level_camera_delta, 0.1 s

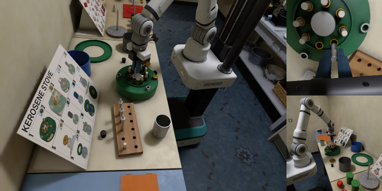R 38 563 681, 0 100 0, 69 0 -73, 10. Base. Camera 722, 9 73 67, 99 -13 0

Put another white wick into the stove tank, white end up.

R500506500500500500490
